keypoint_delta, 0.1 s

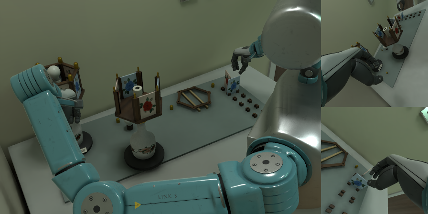R 298 790 1289, -7 99 13, -46 -15 88, 15, tips 15 32 124, 23 62 126, 6 62 126. L -257 573 693, 0 100 0, -2 0 -100, 34, tips 15 -22 124, 24 -71 125, 7 -71 125. Base. Camera 927, -3 60 80, 100 5 0

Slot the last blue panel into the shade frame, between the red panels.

R500507501501500500501500500t500500500i500500500m500500500 L500500500500500504500500495t500500500i500501500m500500500 B500500500
